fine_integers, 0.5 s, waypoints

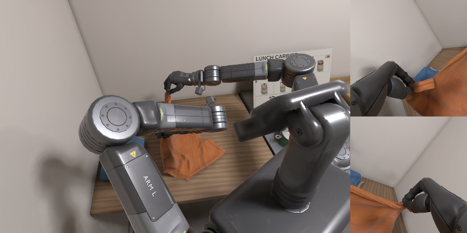R 655 -141 199, 44 31 -84, 69 48 54, 0, tips 13 40 125, 23 45 124, 6 52 126, -10 43 56, -22 42 51. L 436 39 222, 34 25 -91, -73 -54 -42, 0, tips 14 -36 125, 25 -47 125, 7 -50 126, -10 -43 56, -22 -41 51. Base. Camera 13 264 764, 60 -40 -69, -59 -80 -4
65457,-14085,19871,12989,24701,7274,0,1314,3981,12505,2330,4520,12399,630,5205,12573,-976,4282,5560,-2173,4186,5099,43551,3910,22239,-24508,12329,-2695,0,1355,-3552,12490,2470,-4699,12465,702,-4970,12650,-980,-4265,5577,-2201,-4149,5068,0,0,0

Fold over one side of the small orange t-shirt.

67847,-11168,16843,13028,24548,7330,0,2164,8590,9737,1696,2784,11375,355,3016,11148,-987,4303,5527,-2124,4144,5150,44742,4876,20425,-24529,12304,-2672,0,1730,-5878,11608,2071,-3844,12131,484,-3735,11938,-989,-4282,5556,-2167,-4151,5064,-2,-1,-2
